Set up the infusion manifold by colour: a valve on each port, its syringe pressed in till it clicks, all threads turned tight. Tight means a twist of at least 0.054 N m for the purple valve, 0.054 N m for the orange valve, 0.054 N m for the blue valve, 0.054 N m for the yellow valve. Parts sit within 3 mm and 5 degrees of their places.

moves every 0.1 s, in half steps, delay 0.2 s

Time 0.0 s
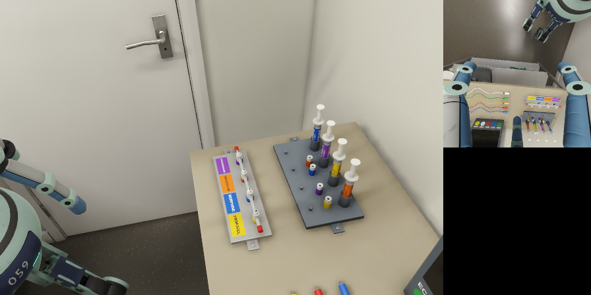C544 R431580306500600500526500596142t500418647i571541647m429541647e355509349

hold
B504502500
B514508500
B527515500
B539521500
B546526500
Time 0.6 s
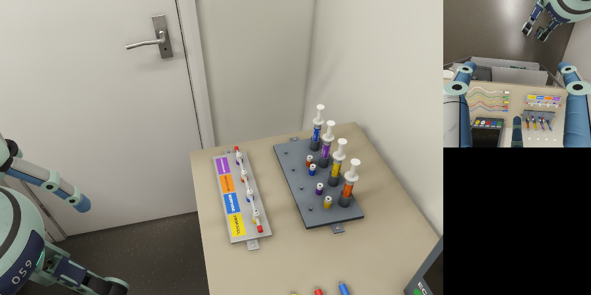C544 R434580307500600500526500596142t500418647i571541647m429541647e358509350

B550528500
B549527500
B544524500
B535519500
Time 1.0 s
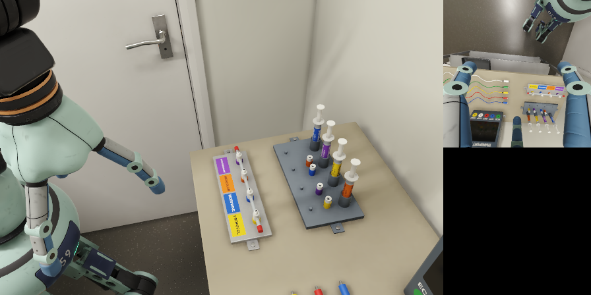C544 R458580313500600500526500596142t500418647i571541647m429541647e379509355

B523513500
B509506500
hold
hold
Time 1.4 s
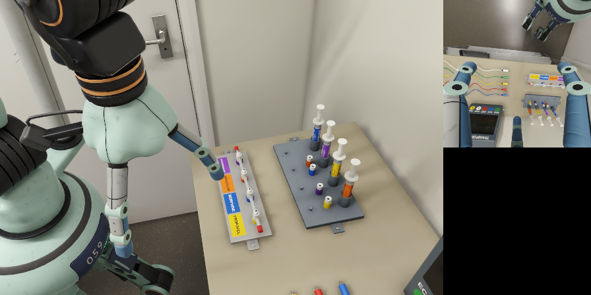C544 R474580317499600500526500596142t500418647i571541647m429541647e397509359

hold
hold
hold
hold
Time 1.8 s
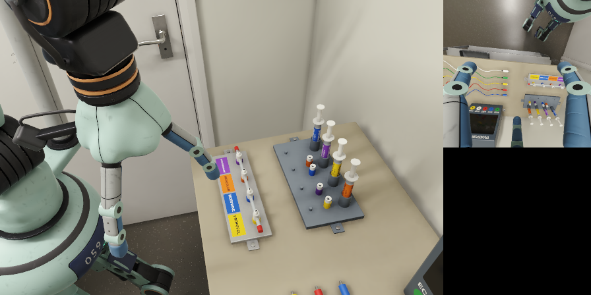C544 R472580317500600500526500596142t500418647i571541647m429541647e397509360

hold
hold
R513512512t500504500i496498500m504498500
R530526527500502500500t500512500i490494500m510494500
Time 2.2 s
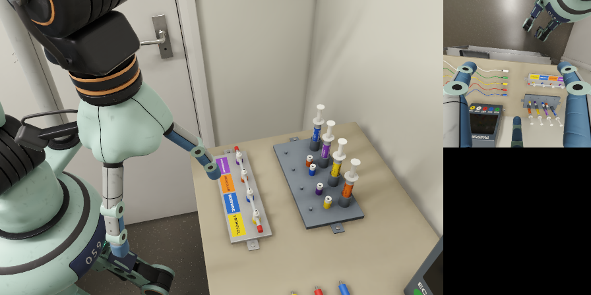C544 R472580317500600500526500596142t500418647i571541647m429541647e397509360

R547538540501506498500i490494500m510494500
R559548549500508494500t500510499i491495499m509495499
R562554554500510492500t500506500i491495500m509495500
R563556559500510492500t500505500i490495500m510495500
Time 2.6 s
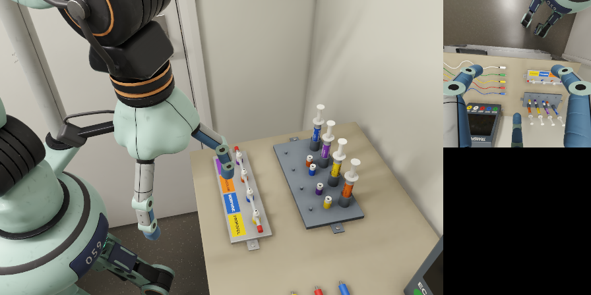C544 R480586324501600500529500596124t500430647i561535647m439535647e400509358

R563554557500510492500t500505500i490494500m510494500
R565554557500512492500t500507500i490494500m510494500
R565554557500512492500t500508500i490494500m510494500
R563554557502512492500t500508500i490494500m510494500
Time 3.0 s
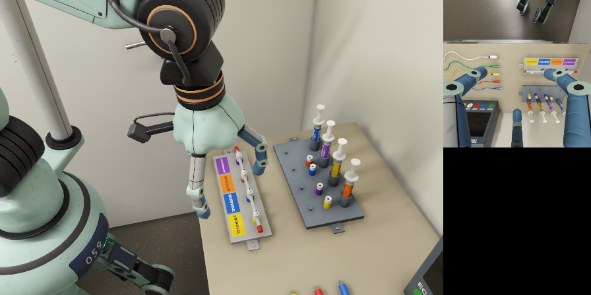C544 R494599336506600499536499593102t500437647i549529647m451529647e408510355

R564556555502512492500t500508500i490494500m510494500
R564554555500512492500t500508500i490494500m510494500
R564554555500512492500t500509500i489494500m511494500
R565556557503512490500t500511500i489494500m511494500
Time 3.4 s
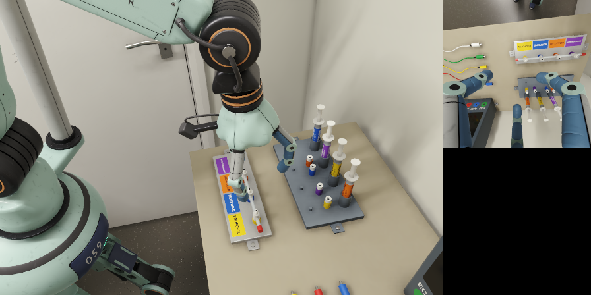C544 R507609347510599498544497590080t500446647i539523647m461523647e420514355

R566556555503510490500t500512500i489494500m511494500
R567558552502510492500t500512500i489494500m511494500
R567560543502512492500t500512500i495497500m505497500
R568562538502512492500t500513500i495497500m505497500
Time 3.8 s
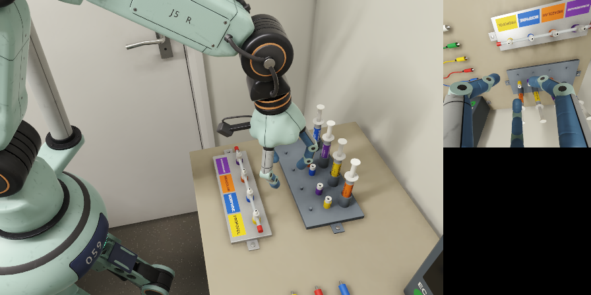C544 R523623361516599498552494585049t500460647i525515647m475515647e434520358

R563558528502508492500t500513500i497498500m504498500
R555552519502504494500t500504499i493496498m507496498
R537536510t500514494i479488489m521488489
R522522504t500505499i495497498m505497498
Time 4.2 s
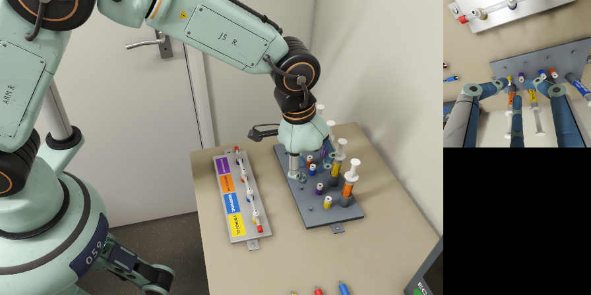C544 R537636368520598497558490581029t500476647i519511647m481511647e448530362

R510510501t500512496i489494494m511494494
R504504499t500496503i511506505m489506505
hold
hold
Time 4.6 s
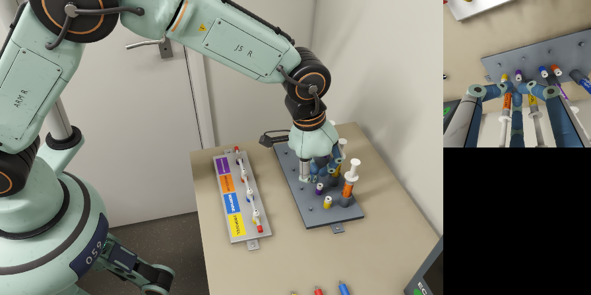C544 R542641370521598498558490581004t500486643i507504642m493504642e454535363

hold
R500500500
hold
hold
R506520502
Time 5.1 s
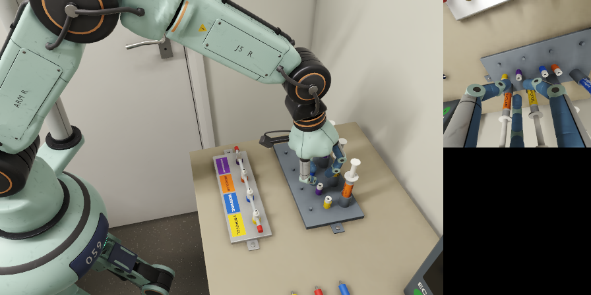C544 R542641369521598498558490581025t500479646i518510646m482510646e454535363

R512538503
R512546503500502500500
R510546501t500505500i496498500m504498500
R506536500
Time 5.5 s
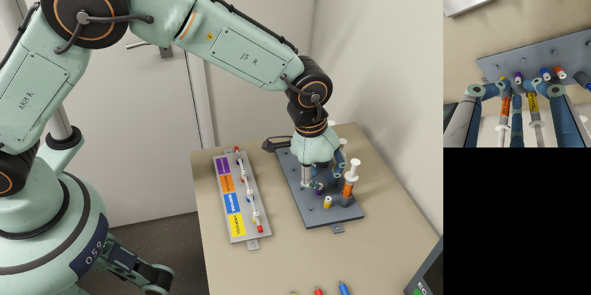C544 R543646370520598498558490581025t500479647i518510646m482510646e456537363

R502522501t500505500i496498500m504498500
R500510500t500505500i496498500m504498500
Rt500505500i496498500m504498500
R500500500t500505500i496497500m504498500
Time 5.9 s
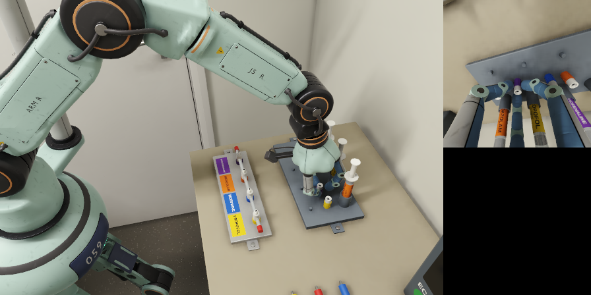C544 R544653370521598497558490581017t500484647i514508646m486508647e460541363

Rt500499500i500499500m504497500
R499496502t500502499i497498499m502498499
R498480501500496500500t500506497i493495496m506496496
R491458502498488501500i492496496m505497496
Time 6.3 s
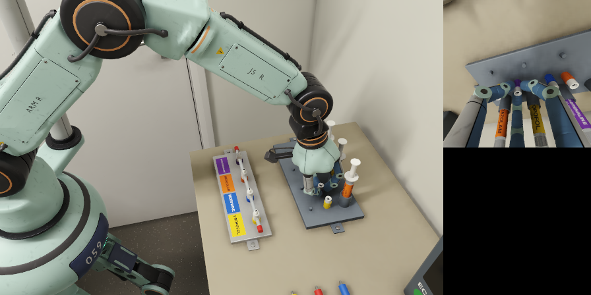C544 R544653370521598497558490581011t500486647i513508647m489506647e460541363

R478446511495464505500i493496496m505498497
R469444523492434508500i494496497
R457456536491412510500
R445470547492402512500i494496496m506497497
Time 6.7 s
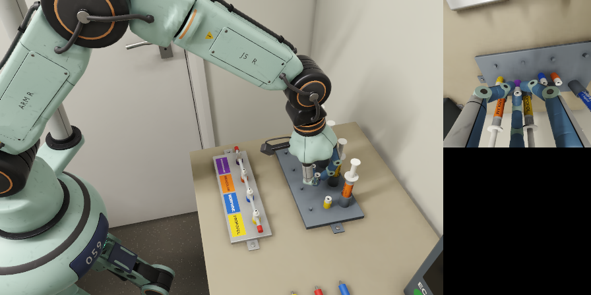C544 R541644372519598499541493591010t500488647i512507647m489506646e456537363

R440482554494398513500t500506497i493495496
R439490556497398510500
R439494556500396508500
R440496554502398507500m506496497
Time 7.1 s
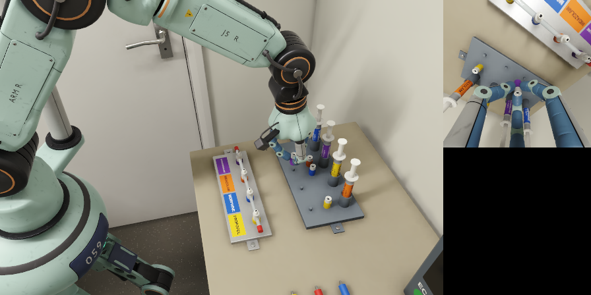C544 R529638383509599504469499595010t500488647i512507647m489506646e450531365

R434498550505398505500
R431500545507400504500
R431504533508410502500
R435508519508430502500
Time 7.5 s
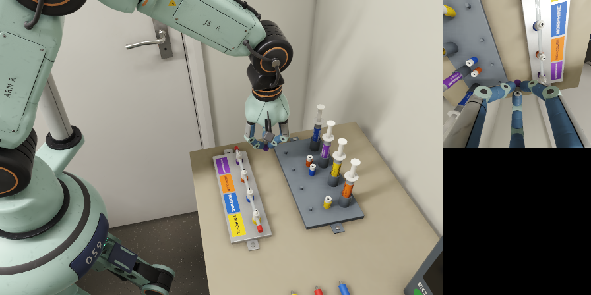C544 R514637394500600510411495546009t500488647i512507647m489506646e445527368

R450506509506460502500
R470506502502486501500
R486504498t500504498i495496497m504498498
R494502498
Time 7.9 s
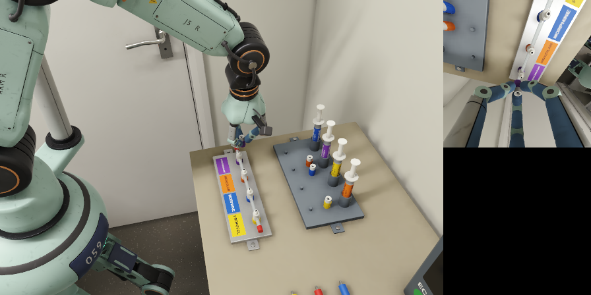C544 R503638398494599513400493505009t500488647i512507647m489506646e440524368

hold
hold
R500500500
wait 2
R500510500504500501500
R501518498507500504500
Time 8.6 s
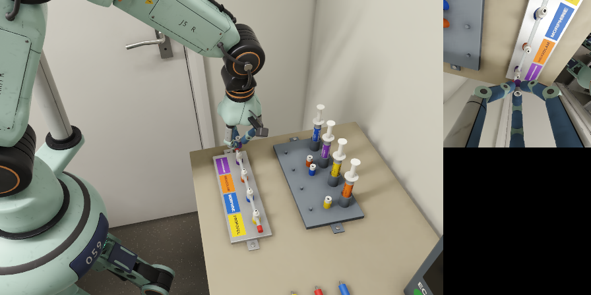C544 R500639398494599513400493504010t500488647i512507647m489506646e439523368

R501520498507500504500
R500518500508500502500
R500516500
R500514500
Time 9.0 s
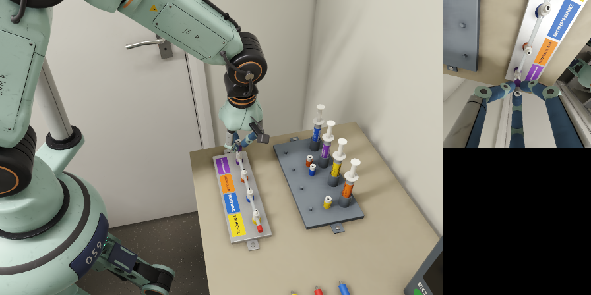C544 R500642398492598517400491504010t500488647i512507647m489506646e441525368

R500512500
R500510500498502499500
R499506502488506497500
R499502502479512494500
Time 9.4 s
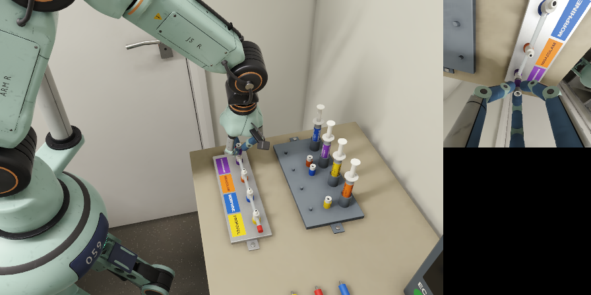C544 R500645398491598519401491503010t500488647i512507647m489506646e443526368

R497502503475516491500i495495497m506496497
R499502502476520489500t500505498i494495497
R500502500485536494500i493495497
R500502500494558498500m506496497
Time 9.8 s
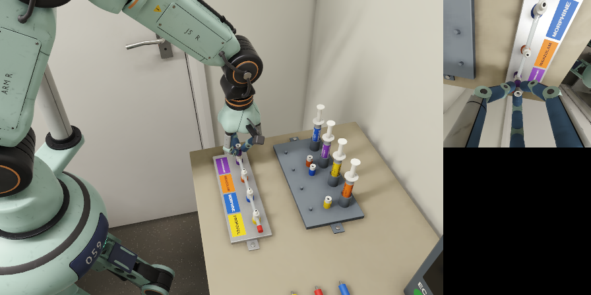C544 R500645398496600507401495512010t500488646i512507646m489507646e441525370

R501502498498582499500
R501502498500600500500
R501502498499608502500
R499502498499610502500
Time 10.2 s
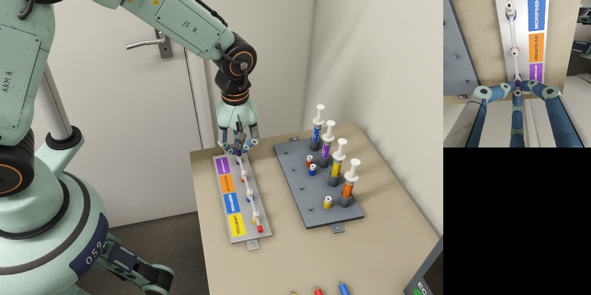C544 R500645398500600500410500544010t500488647i512507647m489507646e440525372

R499502498500608500500
R499502498500608500500
R499502498499608502500
R498502499499608502500
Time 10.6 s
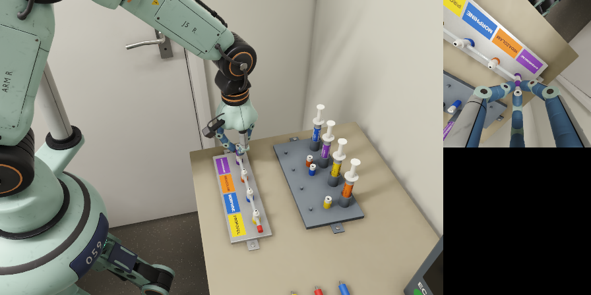C544 R500645398500600501480499598010t500488647i512507647m490507646e440525372

R498502499499608502500
R498502499499608502500
R498502499499608502500
R498502501500608500500i492496496m505495498
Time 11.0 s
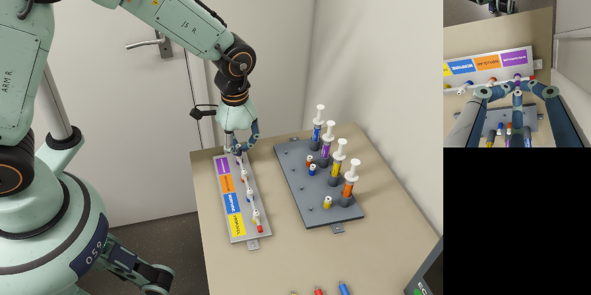C544 R500646398500600500558500581010t500488647i512507647m490507646e440525372

R498502501500608500500
R499502502500608500500
R499502502499610502500
R499502502499608502500
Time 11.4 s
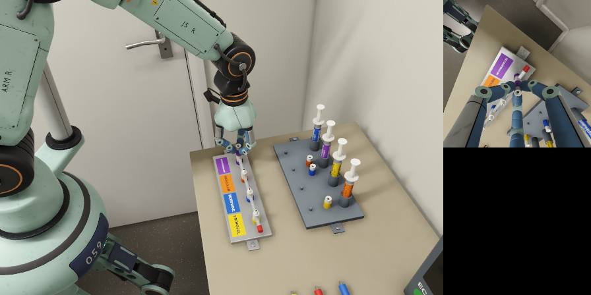C544 R500646398500600500599500513010t500488647i512507647m489506646e440524372

R499502502500608500500
R501502502500608500500
R501502502500608500500
R501502502500608500500
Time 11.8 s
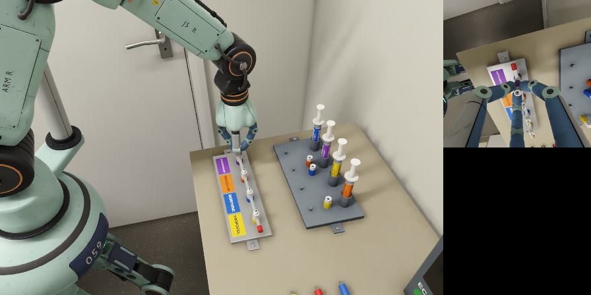C544 R500646398500600500576500436010t500488647i512507647m489506646e440525372

R502502501500608500500
R502502501500608500500
R502502501500608500500
R502502501500604500500
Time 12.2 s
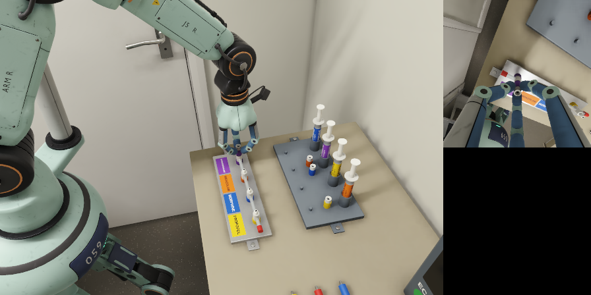C544 R500646398499600500505500400010t500488647i512507647m489506646e441525372

R502502501500590500500
R502502501500570500500
R502502501500540500500
hold
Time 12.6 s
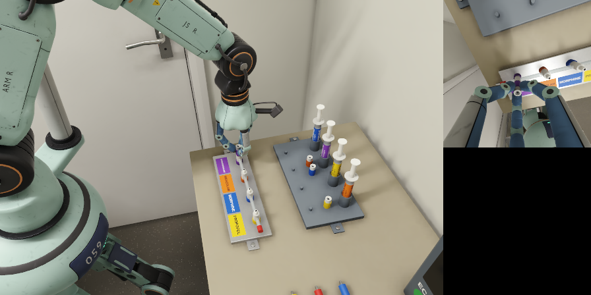C544 R500646399499600500435500424010t500488647i512507647m489506646e441525372

hold
R502502501500496500500t500505498i494497497m504498498
R502502501500492500500t500502499i498499499m501499499
R502502501501482498500t500499500i501500500m499500500
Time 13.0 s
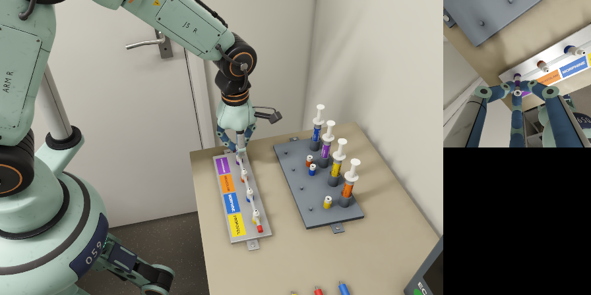C544 R500646399499600501422500437010t500488647i512507647m489506646e441525372

R502500501501472498500t500496500i503501500m497501500
R500500500500456500500t500495500i505502500m496502500
R500502500500440500500t500494500i505502500m495503500
R500500500501422498500t500496500i503501500m497503500
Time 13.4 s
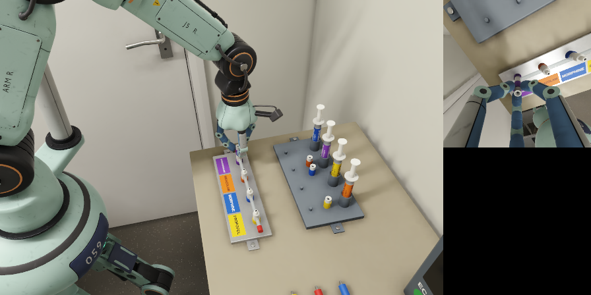C544 R500646399499600501430500428013t500486647i513508647m487507646e441525372

R500500500501404498500t500498500i501500500
R499500498500398500500
R499502498500396500500
R500500500501398498500i499500500
